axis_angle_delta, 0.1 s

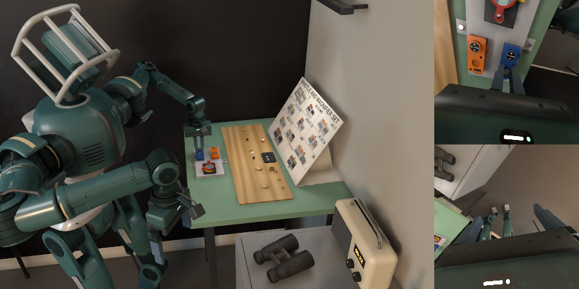R 495 -223 260, 0 0 -100, 0 -100 0, 110. L 198 434 44, 0 0 -100, -85 -53 0, 13. Base. Camera 871 -718 904, -38 75 -54, 90 43 -4

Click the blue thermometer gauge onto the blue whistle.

right position: 0.0 0.0 0.0
left position: 0.0 0.0 -0.3; gripper: 0.0
base: 0.0 0.0 0.0
